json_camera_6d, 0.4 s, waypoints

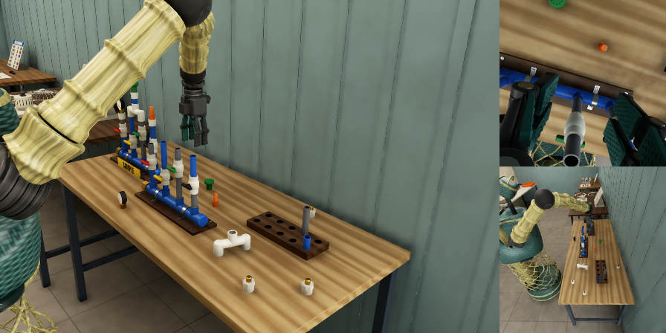R -190 -97 1479, -2 93 38, 67 30 -69, 60. Base. Camera 720, 3 -93 -36
{"arm": {"position": [-0.190, -0.097, 1.479], "rotation": [0.746, -0.235, 0.623, 0.665, 0.295, -0.686], "gripper": 0.060}, "base": [0.000, 0.000, 0.000]}

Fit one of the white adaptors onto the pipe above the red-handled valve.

{"arm": {"position": [-0.051, -0.038, 1.486], "rotation": [0.745, -0.238, 0.623, 0.666, 0.288, -0.688], "gripper": 0.060}, "base": [0.000, 0.000, 0.000]}
